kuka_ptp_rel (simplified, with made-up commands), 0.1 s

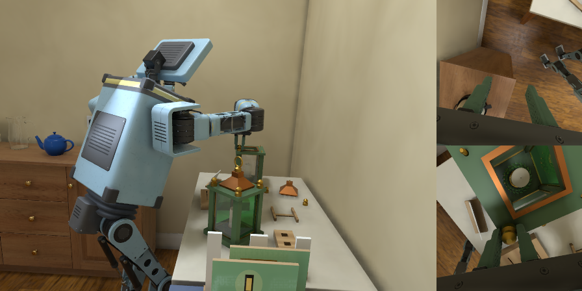R joints 115 15 -90 70 92 -92 26, 578 -75 219, 0 -1 -100, 49 -87 1, 24. L joints 137 62 -90 93 -76 111 -11, 468 401 390, 0 0 -100, -70 -72 0, 55. Torso joints 447. Base. Camera -669 -1147 622, 69 68 -24, 71 -70 5

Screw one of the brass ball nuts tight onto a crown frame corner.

R: PTP_REL {A1 0.39, A2 0.13, A3 -0.73, A4 0.27, A5 0.39, A6 0.49, A7 11.77}
R: GRIP(20.5)
L: PTP_REL {A1 -0.07, A2 -0.01, A3 -0.04, A4 0.01, A5 -0.01, A6 -0.05, A7 0.01}
